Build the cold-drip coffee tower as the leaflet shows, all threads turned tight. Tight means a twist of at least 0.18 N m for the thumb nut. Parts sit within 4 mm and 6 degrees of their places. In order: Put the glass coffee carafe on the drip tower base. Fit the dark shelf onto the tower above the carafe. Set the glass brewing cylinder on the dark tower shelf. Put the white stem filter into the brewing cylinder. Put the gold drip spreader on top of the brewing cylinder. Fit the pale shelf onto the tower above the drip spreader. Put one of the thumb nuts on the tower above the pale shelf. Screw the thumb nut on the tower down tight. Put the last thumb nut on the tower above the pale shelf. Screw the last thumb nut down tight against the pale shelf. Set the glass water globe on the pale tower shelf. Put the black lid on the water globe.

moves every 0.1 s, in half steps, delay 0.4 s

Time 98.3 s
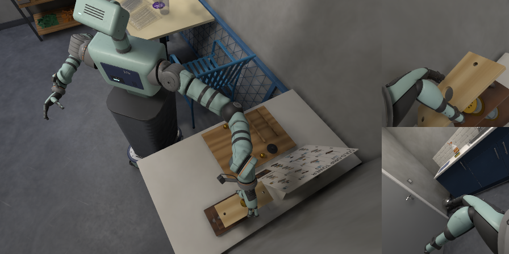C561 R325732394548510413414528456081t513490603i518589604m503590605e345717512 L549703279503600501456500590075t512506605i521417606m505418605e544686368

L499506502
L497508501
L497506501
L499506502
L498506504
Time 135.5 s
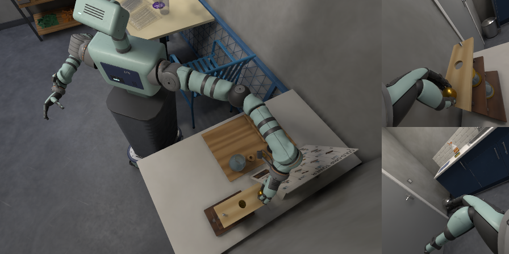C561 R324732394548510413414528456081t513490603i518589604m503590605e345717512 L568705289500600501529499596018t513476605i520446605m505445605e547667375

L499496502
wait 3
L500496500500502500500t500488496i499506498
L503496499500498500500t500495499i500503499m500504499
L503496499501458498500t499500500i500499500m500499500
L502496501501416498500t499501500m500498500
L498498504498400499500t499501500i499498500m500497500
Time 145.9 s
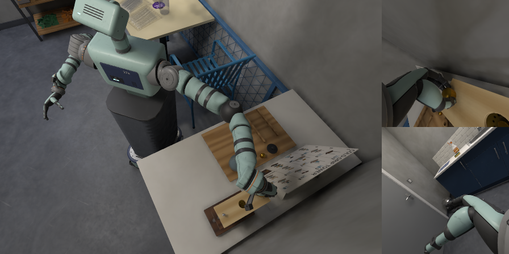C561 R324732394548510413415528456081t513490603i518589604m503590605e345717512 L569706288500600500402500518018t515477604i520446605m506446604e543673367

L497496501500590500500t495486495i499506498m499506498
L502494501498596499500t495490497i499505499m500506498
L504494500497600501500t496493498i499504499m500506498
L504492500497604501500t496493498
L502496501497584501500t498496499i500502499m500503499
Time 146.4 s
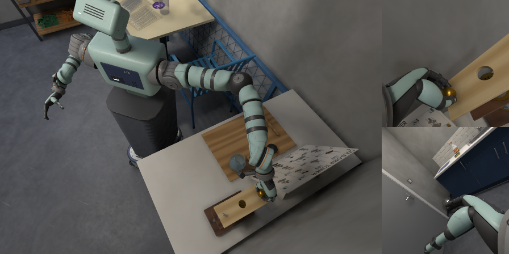C561 R324732394548510413415528456081t513490603i518589604m503590605e346717512 L568706289500600502455499589018t515475604i520445605m505444605e545651380

L500498500499546502500t500499500i501500500m500499500
L500496500500492500500t500500499i500499500
L500496500500436500500t500500499i500498500m500498500
L498496504500406500500t499501499i499497500m500497500
L497498503500398500500
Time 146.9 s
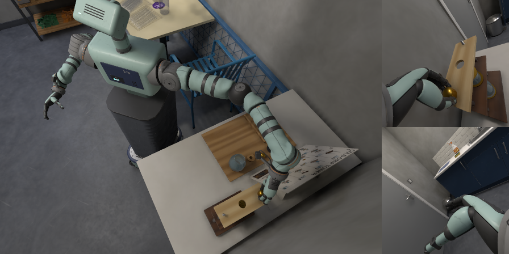C561 R325732394548510413414527456081t513490603i518589604m503590605e345717512 L569706289500600500529500596020t515477605i521444605m505444605e547667375

L494498500500400500500t499497500i499502500m500502500e492482499
L496498498500404500500t500484496i499510498m500509497e520562493
L504496500498412499500t502471489i498517495m499516494
L502494496496446498500t503467484i497520493m499519492
L501494498498488499500t504469485i498515494m499514494
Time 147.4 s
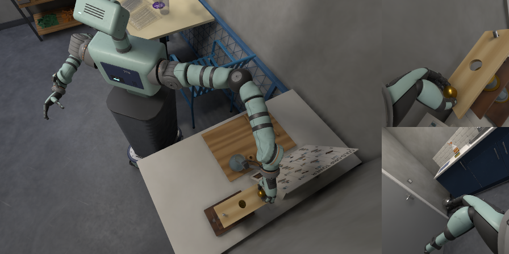C561 R324732394548510413414528456081t513490603i518589604m503590605e346717512 L568706289500600502452498588025t514478604i520441605m505441605e545651380

L499498502500542500500t504472488i498513496m500511496
L497498501502584501500t504477491i499510497m501508497e480412522
L498496499500600500500t503482494i498509498m501506498
L502494496497600501500t503488497i498508498m501507498
L502492496497602501500t503491498i498507498m500506498
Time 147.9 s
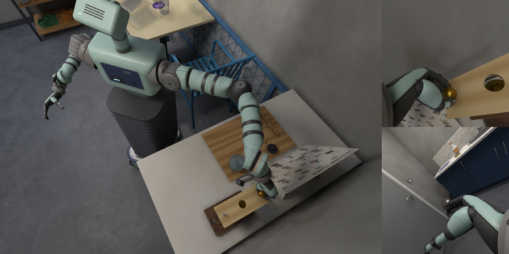C561 R324732394548510413415528456081t513490603i518589604m503590605e345717512 L569706289500600501430500571017t513475604i520445605m504446604e547659380

L499492497497600501500t501492498i499506499m500504499
L496496498497566501500t500493498i500504499m500502499
L496496500499526502500t499493498m500501499
hold
L496496500500500500500t499490497i499505499m500502499
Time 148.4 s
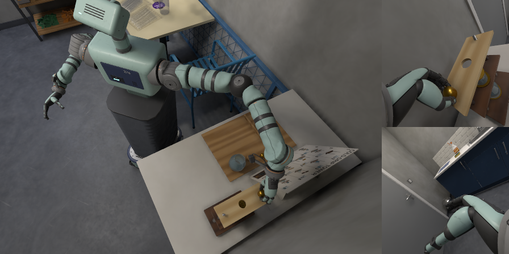C561 R325732394548510413414527456081t513490603i518589604m503590605e345717512 L569706289501600500518499598019t515476604i520443605m505445605e548663378

Li499504499
Lt500496499i500501500m500501500
Lt501501500i500499500m500499500
Lt501502500i500498500
Lt500502500i500498500m500498500
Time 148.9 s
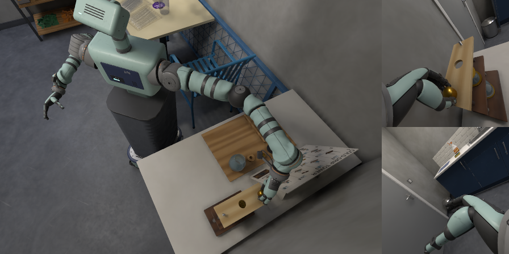C561 R325732394548510413414527456081t513490603i518589604m503590605e345717512 L569706289500600500529500596020t514477604i520443605m505445605e547667375

Lt500502500i500497500m500497500
Lt500502500m500497500
Li500498500
Lm500498500
L499496502500502500500
L498496504500500500500t499501500
L499496502501470498500
L499494502501434498500
L497496503500418500500
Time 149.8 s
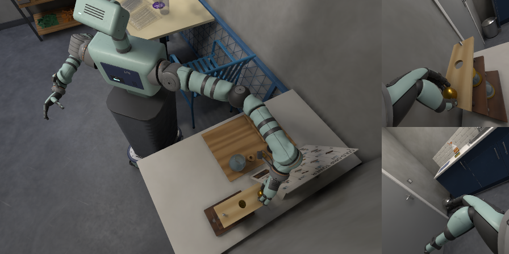C561 R325732394548510413414527456081t513490603i518589604m503590605e346717512 L569706288500600500529500596028t514481604i520439606m505440605e547668375

L495496502498414499500
L496496500498414499500
L498496499499418502500t500498500i500503500m500501500e476472484
L501496498497448501500t500496500i500506500m500504500e485486485
L501498498498484499500
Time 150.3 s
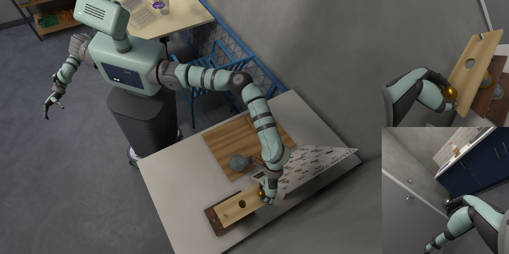C561 R324732394548510413414527456081t513490603i518589604m503590605e345717512 L569706289501600501472499596029t513482604i520439606m505440605e545651381

L500496500500498500500t500496500i500506500m500504500
L500498504500496500500t500501500i500504500m500504500
L499496502500498500500i500501499m500504500
L497496501500504500500t500494499i499505499m500502500
L499498502500502500500t502479494i498512496m500508496
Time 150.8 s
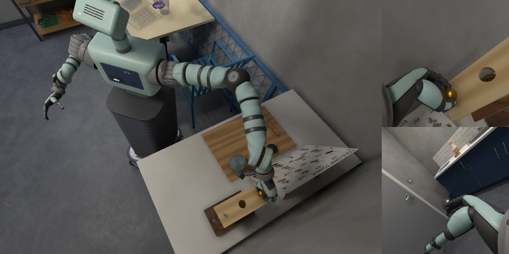C561 R324732394548510413414528456081t513490603i518589604m503590605e346717512 L569706288500600500438500578022t513479604i520445606m505444605e541647378

L499496502500500500500t502472490i497515495m500511495
L498496504500528500500
L499496502500564500500t502476491
L499496502500582500500t502474489i498516494m500511495
L499496502500580500500t503472488i498517494m500512494
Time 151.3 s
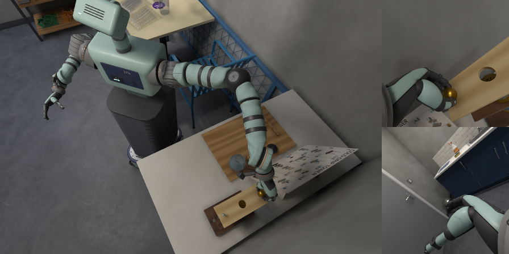C561 R325732394548510413414528456081t513490603i518589604m503590605e346717512 L569706288500600500438500578018t513477604i520446605m505447604e542647378

L497496501500554500500t503471487i498518493m499513494
Lt502473488i497516493m499512494
Lt502476490i497514494m499511495
L497496501500500500500t501484495i497510497m500506498
Lt501485495
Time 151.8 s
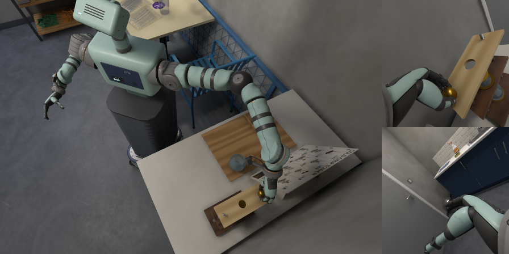C561 R325732394548510413414527456081t513490603i518589604m503590605e345717512 L569706289500600500495500600017t513476604i521446605m505446605e546655380

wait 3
Lt501483494i498512496m501507497
L497496501t501482494
Lt501481494
hold
hold
Lt501489497i499507498m500504498
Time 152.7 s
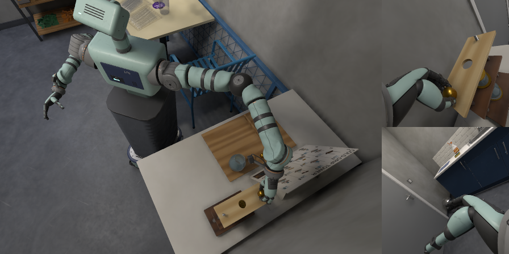C561 R325732394548510413414527456081t513490603i518589604m503590605e346717512 L569706288500600500497500600018t513477604i520446605m505446605e547656380

Lt500499500i500501500m500501500
Lt500501500i500499500m500499500
Lt500501500i500498500m500498500
Lt500502500i500498500m500498500
Lt500502500i500497500m500497500
Lt500504500i500496500m500496500
Lt500502500m500497500
Li499497500m500498500
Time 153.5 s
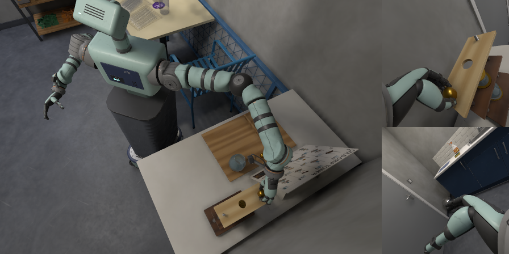C561 R325732394548510413414527456081t513490603i518589604m503590605e346717512 L569706288500600500497500600023t513479604i521444606m505444605e547656380

Lm500499500
hold
L499496502500504500500
L499496502500488500500
L499496502500450500500
L497496501500422500500
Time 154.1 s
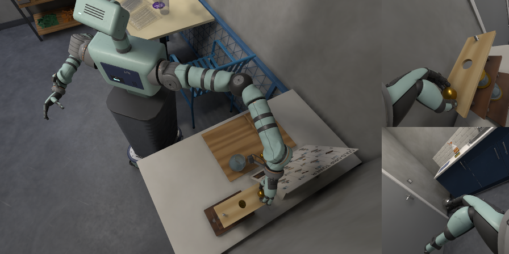C561 R325732394548510413414528456081t513490603i518589604m503590605e346717512 L569706288500600500497500600029t513482604i520439606m505440605e547656380

L493496501500416500500
L496494500498430499500t500495500i500506499m500504500
L503494499
Li500506500m500504500
L500498500500498500500t500496500i500504500m500504500
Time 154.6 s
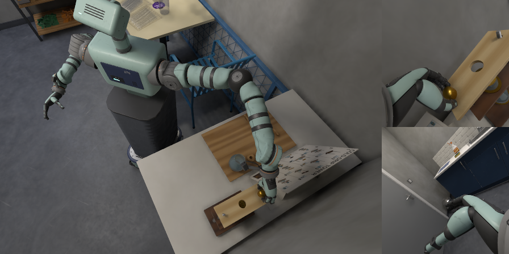C561 R324732394548510413414528456081t513490603i518589604m503590605e346717512 L568706289500600501451499587029t513482604i520439606m505440605e545651381

Lt500501500i500499500m500504500
Lt500494498i499503499m500502499
L497498501500502500500t502480493i498510497m499508496
L497496501500500500500t504467486i498516494m499513493
L499496502500514500500t503474491i498513496m499511496
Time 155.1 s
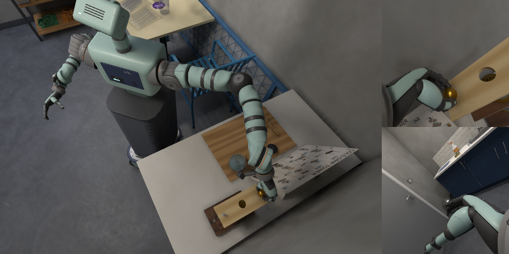C561 R325732394548510413414527456081t513490603i518589604m503590605e346717512 L569706288500600500438500578021t513479605i520444605m505445605e546655380

L497498501502548501500t503475491i498513496m500511496
L499496502500574500500t503473489i498514496m500512496
L500496500497582501500t503471487i498517494m500514494
L500496500498568499500t504469485i498518493m500515492
L498496499500536500500t503468485i497518493m500516492
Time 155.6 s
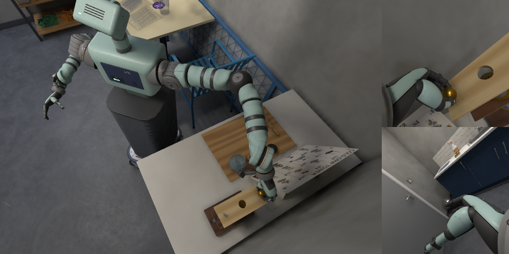C561 R324732394548510413415528456081t513490603i518589604m503590605e346717512 L568706289500600501452499588018t513475604i520445605m504446605e545651381

L498496499500510500500t503470487i497517494m500515494
Lt502472488i497515495m499513495
Lt502473489i497514495m499512495
Lt501485495i498508497m500507497
Lt501499500i500501500m501501500
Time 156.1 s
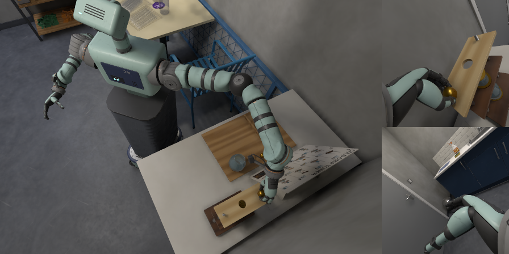C561 R325732394548510413414527456081t513490603i518589604m503590605e345717512 L569706288500600500497500600017t513476604i521446605m506446605e547656380

Lt501501500i500499500m501499500
Lt500501500i500498500m500498500
Lt500501500i500498500m500498500
Lt500502500i500497500m500497500
Lt500505500i500495500m500495500
Lt500504500i499496500
Lt500502500
hold
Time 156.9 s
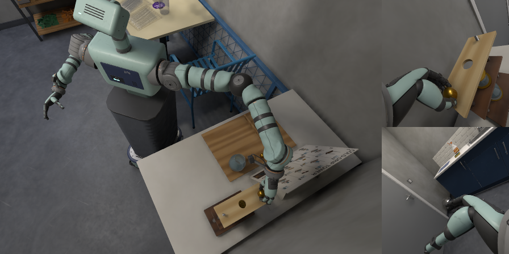C561 R325732394548510413414527456081t513490603i518589604m503590605e346717512 L569706288500600500497500600023t513479605i521443605m506444605e547656380

L497496501500502500500
L497496501500504500500
L499496502500488500500
L499496502501450498500
L497496503503422499500
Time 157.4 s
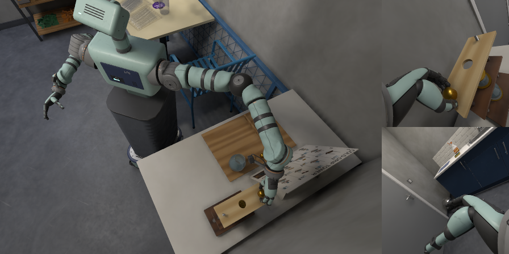C561 R325732394548510413414527456081t513490603i518589604m503590605e346717512 L569706288500600500497500600031t513483605i520439605m506439605e547656380

L493496501500414500500
L496496498498430499500t499494500i500505500m500505500
L503494499498466499500
L503496499498492499500t500494500i500505500m500505500
L501498503498498499500t500497500i500506500m500505500
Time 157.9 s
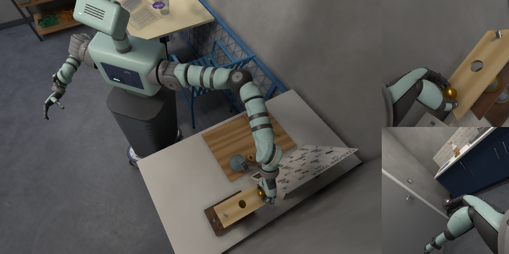C561 R324732394548510413414528456081t513490603i518589604m503590605e346717512 L568706289500600501450499587031t513483605i520439605m506439605e545652381

L499496502500498500500t501492498i500504499m500503499
L497496501500502500500t502478493i499510497m499509496
Lt504467484i497516493m499515492
L497496501500498500500t504466484i497516494
L497496501502512501500t505466484i497517493m499516493
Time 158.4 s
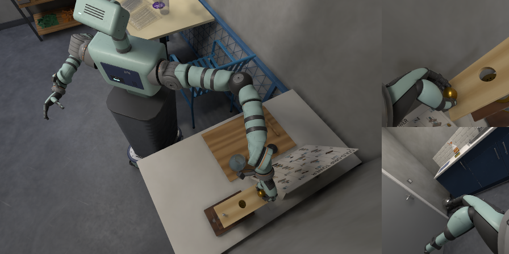C561 R324732394548510413414528456081t513490603i518589604m503590605e346717512 L569706288500600500437500578021t513478605i520445606m506445606e546655380

L498496499502550501500t505466484i498519493
L498496499500576500500t505467484i498518493
L500494500498582499500t504469486i498517494m500514494
L500496500498568499500t503472488i497514495m501513494
L498496499498536499500t502474490i497513496m501511495
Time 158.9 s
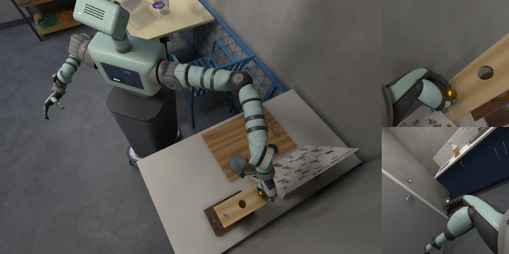C561 R325732394548510413414527456081t513490603i518589604m503590605e346717512 L568706289500600501452499588017t512476604i520445605m504446605e545652381

Lt500476491i497512496m501509496
Lt500478492i498512496
Lt499479493i498511497m500508497
Lt500488496i499506498m500505498
Lt500499500i499500500m500501500
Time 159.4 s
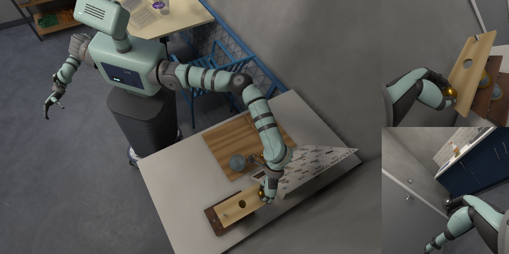C561 R325732394548510413414527456081t513490603i518589604m503590605e345717512 L569706289500600500497500600017t514476604i520445605m505447605e547656380

Lt500501500i500499500m500499500
Lt500501500i500498500m500498500
Lt500501500i500498500m500498500
Lt500502500i500497500m500497500
Lt500505500i500496500m500495500
Lt499504500
Lt499502500
hold
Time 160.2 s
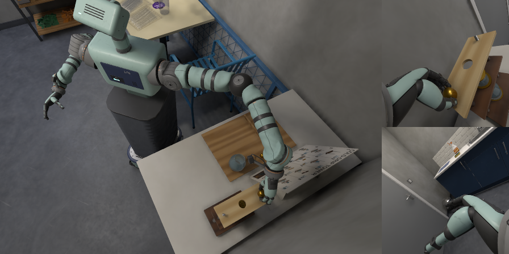C561 R325732394548510413414528456081t513490603i518589604m503590605e346717512 L569706288500600500497500600024t514480605i520443605m505444605e547656380

Lt499499500
L499496502500504500500
L499496502500488500500
L499496502500450500500
L497496503502422501500
L493496501502414501500e501504498
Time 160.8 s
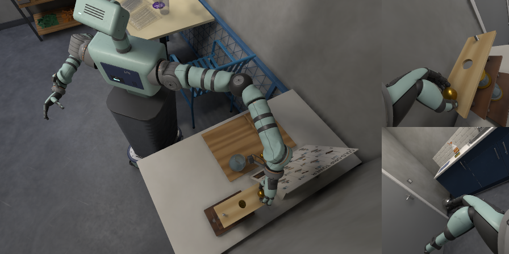C561 R325732394548510413414528456081t513490603i518589604m503590605e346717512 L569706288500600500497500600030t513483605i520440605m505440605e547656380

L496494498498430499500t500494500i500505500m500505500
hold
Lt500494500i500506500m500505500
L501498503500496500500t500499500i500506500m500505500
Lt500493498i499503499m500502499
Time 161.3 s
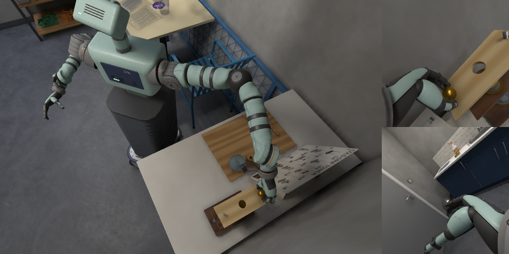C561 R324732394548510413415528456081t513490603i518589604m503590605e346717512 L568706289500600501445499583030t513482605i520440605m505440605e546654380

L499496502500502500500t502479493i498509497m500508497
Lt503468486i497514494m499513493
L499496502501500498500t503474490i498512496m499511495
L497496501500514500500t504471488i498514495m499512495
L497498501500548500500t504469486i498516494m500514494
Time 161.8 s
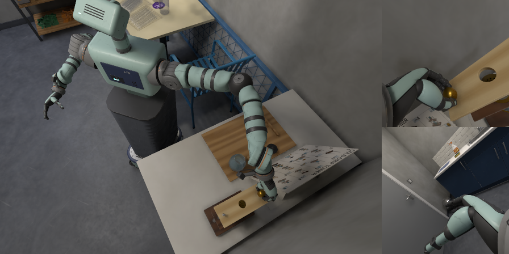C561 R324732394548510413414528456081t513490603i518589604m503590605e346717512 L569706288500600500437500578020t513478605i520445606m505445605e546655380

L500496500500574500500m500513494
L500494500500582500500t503470486
L500496500497568501500t502471487i497515494
L498496499497536501500t501473489i497514495m501512495
Lt499474489m501510495
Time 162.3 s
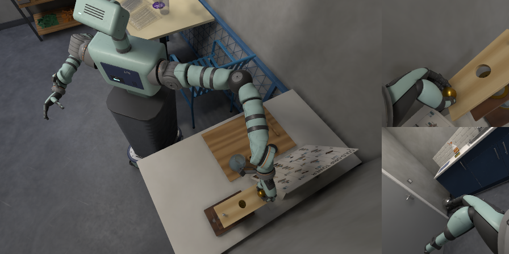C561 R325732394548510413414527456081t513490603i518589604m503590605e346717512 L568706289500600501458499591017t514475604i521445605m504446605e545651381

Lt498475490i498513496m501509496
Lt497476490
Lt498486496i499507498m500505498
Lt500499500i500501500m500501500
Lt500501500i500499500m500499500
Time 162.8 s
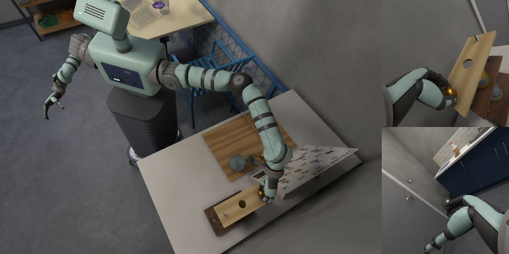C561 R325732394548510413414527456081t513490603i518589604m503590605e345717512 L569706289500600500496500600017t516476604i520445605m505447604e547655380

Lt500501500i500498500m500498500
Lt500501500i500498500m500498500
Lt500502500i500497500m500497500
Lt499505500i500496500m500494500
Lt498504499m501495500
Lt497502500
Lm501499500
